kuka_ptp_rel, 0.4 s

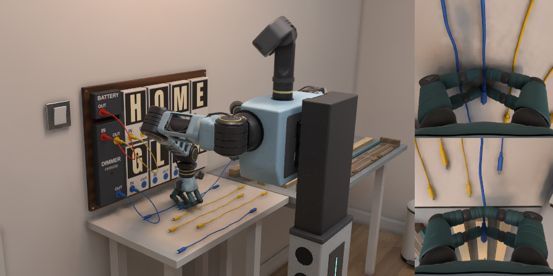R joints 83 70 -93 111 84 -81 41, 434 -310 104, 0 0 -100, 100 0 0, 0, tips 19 -4 107, 19 6 107, -19 10 106, -19 -10 106. L joints 91 4 -125 82 97 -56 72, 440 -4 -9, 0 0 -100, -100 4 0, 6, tips 18 10 108, 19 -12 108, -19 -12 108, -19 12 108. Torso joints 704. Base. Camera -683 1263 741, 61 -75 -27, -77 -63 1

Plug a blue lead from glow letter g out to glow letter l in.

L: GRIP(0.0)
L: SET_thumb({thumb_x -0.1, thumb_y -3.7, thumb_z -0.1})
L: SET_index({index_x 0.0, index_y 4.6, index_z -0.1})
L: SET_middle({middle_x 0.0, middle_y -3.0, middle_z -0.1})
L: SET_ring({ring_x 0.0, ring_y 2.1, ring_z 0.0})
